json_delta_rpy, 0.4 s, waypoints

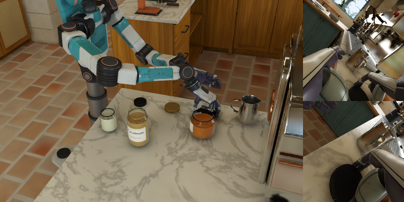R 690 -213 17, 2 -12 -99, 99 14 0, 83, tips 15 -2 122, 24 97 121, 6 96 123, -9 31 78, -18 32 70. L 646 -114 89, 30 -94 -16, -95 -31 0, 93, tips 15 37 105, 21 -130 99, 4 -132 103, -13 -133 99, -32 -124 76. Camera 877 -1378 909, -29 76 -58, 94 34 -4

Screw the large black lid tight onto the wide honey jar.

{"right": {"position": {"x": 0.1, "y": 0.2, "z": 23.2}, "rotation": {"roll": 0.0, "pitch": -0.1, "yaw": 0.5}, "grip": 0.70, "thumb": {"thumb_x": 4.1, "thumb_y": 53.8, "thumb_z": -11.9}, "index": {"index_x": -1.5, "index_y": -29.7, "index_z": 2.1}, "middle": {"middle_x": -0.3, "middle_y": -30.3, "middle_z": -4.0}, "ring": {"ring_x": 0.1, "ring_y": -1.5, "ring_z": -5.9}, "little": {"little_x": 2.9, "little_y": -1.8, "little_z": -7.1}}, "left": {"position": {"x": 0.0, "y": 0.2, "z": -0.8}, "thumb": {"thumb_x": 0.3, "thumb_y": 0.1, "thumb_z": 0.5}, "index": {"index_x": -0.1, "index_y": -0.6, "index_z": -0.1}, "middle": {"middle_x": 0.1, "middle_y": 0.0, "middle_z": -0.1}, "ring": {"ring_x": 0.1, "ring_y": -0.1, "ring_z": -0.1}, "little": {"little_x": 0.0, "little_y": -0.1, "little_z": -0.2}}}
